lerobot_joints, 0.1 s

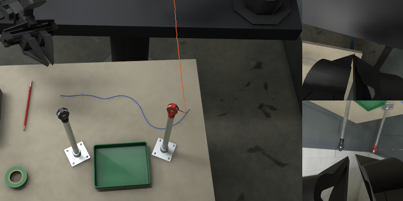R joints 32 -4 124 -13 -22 -16, 478 -193 288, 80 59 -13, -58 68 -45, 14. L joints 78 -2 97 -10 84 79, 168 135 235, 17 2 -98, 0 100 2, 2. Camera 1031 22 1178, -45 4 -89, 1 100 4
{"right_j1.pos": 31.6, "right_j2.pos": -4.0, "right_j3.pos": 123.6, "right_j4.pos": -12.7, "right_j5.pos": -22.5, "right_j6.pos": -16.1, "right_grip.pos": 21, "left_j1.pos": 77.9, "left_j2.pos": -2.2, "left_j3.pos": 97.1, "left_j4.pos": -10.0, "left_j5.pos": 84.2, "left_j6.pos": 78.7, "left_grip.pos": 3}

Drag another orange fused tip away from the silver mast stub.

{"right_j1.pos": 31.6, "right_j2.pos": -4.0, "right_j3.pos": 123.6, "right_j4.pos": -12.7, "right_j5.pos": -22.5, "right_j6.pos": -16.1, "right_grip.pos": 21, "left_j1.pos": 76.9, "left_j2.pos": -0.4, "left_j3.pos": 100.5, "left_j4.pos": -12.1, "left_j5.pos": 78.9, "left_j6.pos": 79.6, "left_grip.pos": 2}
